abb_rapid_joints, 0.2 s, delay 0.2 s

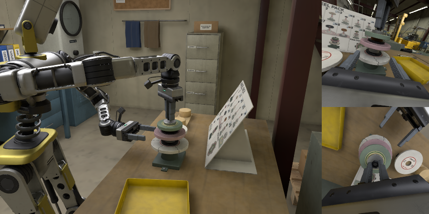R joints 99 4 -100 53 -77 88 -162, 554 -26 195, 0 0 -100, -49 87 0, 18. L joints 30 33 -78 109 -63 -50 -80, 465 11 105, 91 -41 5, -41 -91 0, 86. Torso joints 461. Base. Camera 530 -950 544, -1 95 -32, 100 1 -1
T_ROB_R: MoveAbsJ [99.2,4.5,-100.2,53.0,-77.0,87.9,-161.9], vmax, fine, tool0;
T_ROB_R: g_MoveTo 18.0;
T_ROB_L: MoveAbsJ [29.9,32.6,-78.4,108.9,-62.6,-50.3,-80.1], vmax, fine, tool0;
T_ROB_L: g_MoveTo 86.0;
Set_torso [461.1];
Set_base [0.0,0.0,0.0];

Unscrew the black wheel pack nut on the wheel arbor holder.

T_ROB_R: MoveAbsJ [99.2,4.5,-100.2,53.0,-77.0,87.9,-161.0], vmax, fine, tool0;
T_ROB_R: g_MoveTo 31.0;
T_ROB_L: MoveAbsJ [30.0,32.8,-78.3,109.1,-62.3,-50.2,-80.2], vmax, fine, tool0;
Set_base [-0.1,0.0,0.0];
